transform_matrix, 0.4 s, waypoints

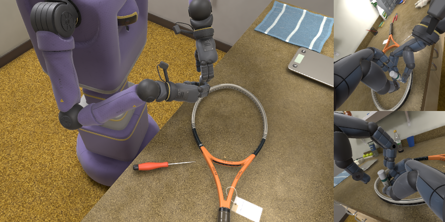R 517 -184 89, 27 84 -47, 96 -27 6, 8, tips 16 29 105, 26 52 107, 7 52 107. L 516 -177 138, 4 -3 -100, -55 83 -4, 38, tips 17 -13 105, 26 -67 107, 7 -67 107. Camera 606 -848 777, -19 59 -78, 95 30 0
right matrix: 0.073 0.961 0.268 0.517 0.465 -0.270 0.843 -0.184 0.882 0.063 -0.466 0.089; gripper: 0.008; thumb: 0.016 0.029 0.105; index: 0.026 0.052 0.107; middle: 0.007 0.052 0.107
left matrix: -0.833 -0.553 0.037 0.516 -0.554 0.832 -0.029 -0.177 -0.014 -0.045 -0.999 0.138; gripper: 0.038; thumb: 0.017 -0.013 0.105; index: 0.026 -0.067 0.107; middle: 0.007 -0.067 0.107

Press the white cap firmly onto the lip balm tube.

right matrix: 0.130 0.920 0.369 0.511 0.452 -0.387 0.804 -0.227 0.883 0.062 -0.466 0.089; gripper: 0.000; thumb: 0.021 0.063 0.087; index: 0.026 0.028 0.092; middle: 0.007 0.038 0.100
left matrix: -0.833 -0.552 0.038 0.506 -0.553 0.832 -0.030 -0.136 -0.015 -0.046 -0.999 0.167; gripper: 0.044; thumb: 0.017 -0.010 0.105; index: 0.026 -0.070 0.106; middle: 0.007 -0.070 0.106
